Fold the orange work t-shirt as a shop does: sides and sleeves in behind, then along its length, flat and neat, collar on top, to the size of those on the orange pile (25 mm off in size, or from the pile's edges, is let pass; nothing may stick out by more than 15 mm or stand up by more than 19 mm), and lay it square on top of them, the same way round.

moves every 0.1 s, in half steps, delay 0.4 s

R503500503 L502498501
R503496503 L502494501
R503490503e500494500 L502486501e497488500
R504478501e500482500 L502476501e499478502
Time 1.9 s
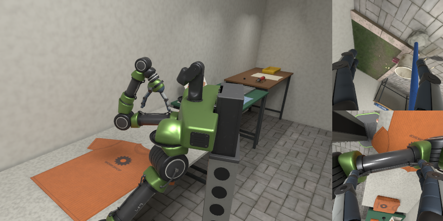C521 R484613558500600500404500527126t500425646i512574647m488574647e441638569 L362721362459588476589533469126t500575645i512426647m488426647e444693416

R504466501e501470498 L503462500e500464500
R504454501e501458498 L503452500e500454500
R503444500e500448500 L503440500e497446500
R502436501e498440499 L502434501e496444499
R502440501e500442500 L502436501e496446499
R503446503e500450500 L503446503e497448500
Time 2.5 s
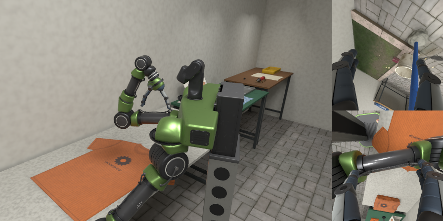C521 R484609558500600500404500527126t500425646i512574647m488574647e441633569 L362717362459588476589533469126t500575645i512426647m488426647e444688416

R503450503e502454501 L503450503e499448502
R504450501e500452500 L503448503e499446502
R504446501e500450500 L502444501e499446502
R504448501e500452500 L503444500e497446500
R503446503e500450500 L503444500e497446500
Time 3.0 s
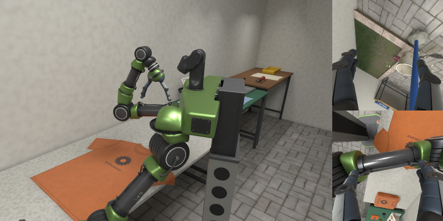C521 R484596558500600500404500527126t500425646i512574647m488574647e441621569 L362705362459588476589533469126t500575645i512426647m488426647e444677415

R503448503e500452500 L503446500e499446502
R503446503e500450500 L503444503e499446502
R504448501e500452500 L503446503e499446502
R504448501e500452500 L503446503e499446502
R504448501e500450500 L502444501e497446500
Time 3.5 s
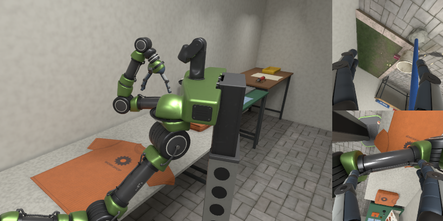C521 R484586558500600500404500527126t500425646i512574647m488574647e441612569 L362695362459588476589533469126t500575645i512426647m488426647e444668415

R503450503e500454500 L502448501e497448500
R503450503e500454500 L502448501e497448500
R503450503e500454500 L504450501e499448502
R503450503e500452500 L504446501e500446500
R504448501e500452500 L504444501e499446502
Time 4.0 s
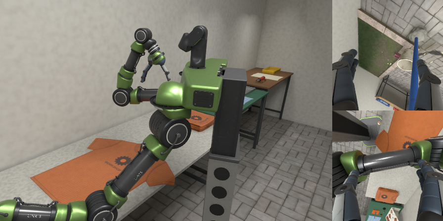C521 R484575558500600500404500527126t500425646i512574647m488574647e441601569 L362684362459588476589533469126t500575645i512426647m488426647e444657416

R504446501e500450500 L502444501e497444500
R504448501e500450500 L502446501e497444500
R503452503e501458498 L502452501e499446502
R503464503e503468500 L502460501e502452501
R503476503 L503472503e502466501
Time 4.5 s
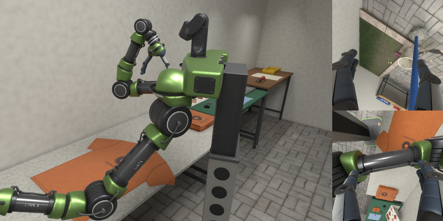C521 R484565558500600500404500527126t500425646i512574647m488574647e441590569 L362673362459588476589533469126t500575645i512426647m488426647e444646416

hold
hold
hold
hold
B500504495
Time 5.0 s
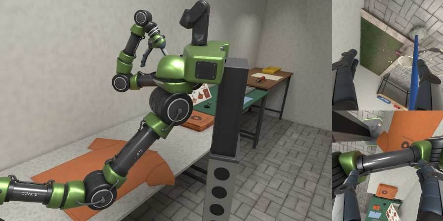C521 R484556558500600500404500527126t500425646i512574647m488574647e441581569 L362664362459588476589533469126t500575645i512426647m488426647e444636416

R504498501 L503496500 B501514483
B503526467
B504538453
B505547442
B507553435
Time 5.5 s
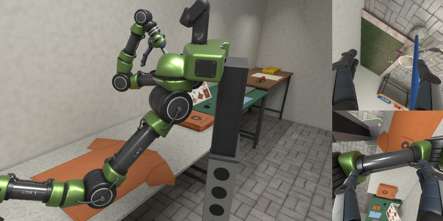C521 R485555558500600500404500528126t500425646i512574647m488574647e441581569 L361663363458588476589533468126t500575645i512426647m488426647e444635416

B508555431
B507554432
B506550436
B506544444
B505535456
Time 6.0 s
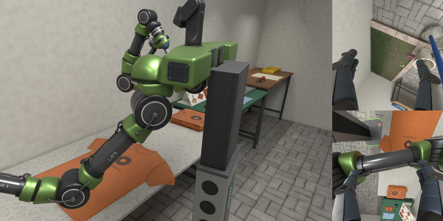C521 R489555545500600500411500546126t500425646i512574647m488574647e448581565 L329663378454588485580533451126t500575645i512426647m488426647e423635415

B503523471
B501511486
hold
hold
hold
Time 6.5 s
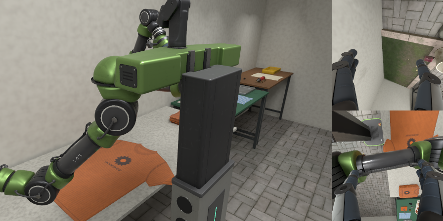C521 R490555533500600500423500563126t500425646i512574647m488574647e455581561 L300664402453588495569533436126t500575645i512426647m488426647e398635419

hold
hold
hold
hold
hold
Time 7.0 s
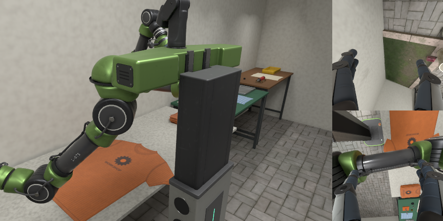C521 R492555533500600500424500565126t500425646i512574647m488574647e456581560 L299663404452588495568533435126t500575645i512426647m488426647e396635419

hold
hold
hold
hold
hold
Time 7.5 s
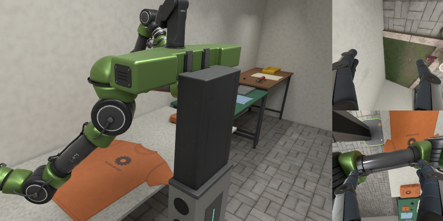C521 R491555532500600500424500564126t500425646i512574647m488574647e456581560 L298663404452588495568533435126t500575645i512426647m488426647e395635419

hold
R507502501498500499500
R510504501497502495500
R513504500496504489500
R514506502495504485500
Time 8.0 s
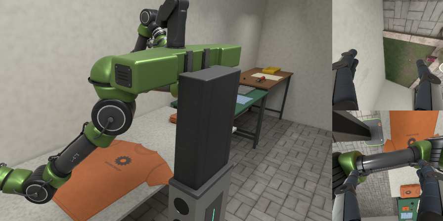C521 R491555532500600500424500564126t500425646i512574647m488574647e456581560 L298663404452588495568533435126t500575645i512426647m488426647e395635419

R517508502493504481500
R520510501491506477500
R523510501491506474500
R527510502491506468500
R530510502489506464500
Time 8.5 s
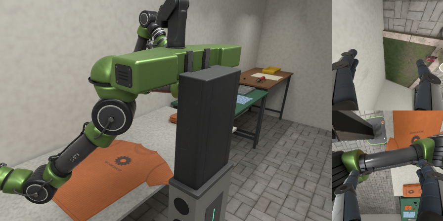C521 R492556532507600498425506566126t500425646i512574647m488574647e456583560 L298663404452588495568533435126t500575645i512426647m488426647e395635419

R533508505488508458500
R534506506487506454500
R536504507486506449500
R537502509486502446500
R539498513487500441500
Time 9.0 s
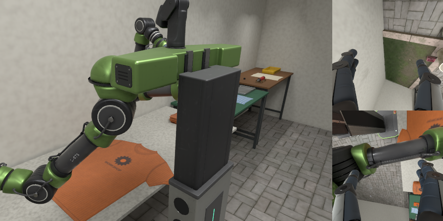C521 R497558532528595490432527568126t500425646i512574647m488574647e458593559 L298663404452588495568533435126t500575645i512426647m488426647e395635419

R538492517487498439500
R535488520485496434500
R530486526485494432500
R525482532485490429500
R518480540485486426500
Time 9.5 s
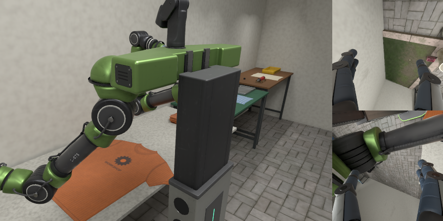C521 R506558534565573480453560565126t500425646i512574647m488574647e466613554 L298663404452588495568533435126t500575645i512426647m488426647e395635419

R512480547483482425500
R503482555482476423500
R493486563482472423500
R481492571479468424500
R470500577476464424500
